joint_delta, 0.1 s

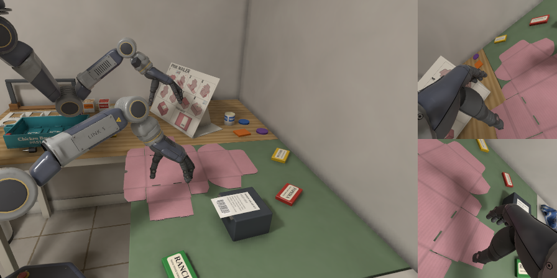R joints -3 42 -39 71 8 -79 35, 571 3 100, -11 -1 -99, 99 9 -11, 84, tips 16 -3 125, 21 96 125, 4 96 125, -13 96 122, -28 97 106. L joints 44 39 -30 95 25 -87 2, 557 337 213, 6 -4 -100, -99 -9 -6, 96, tips 15 12 123, 21 -106 124, 4 -106 125, -13 -107 122, -28 -104 102. Torso joints 621. Base. Camera 579 -648 554, 14 88 -45, 99 -14 4

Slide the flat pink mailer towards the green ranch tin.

R500500500501500500500499t500501500i500500500m500500500r500500500l500500500 L446445591435437532416500
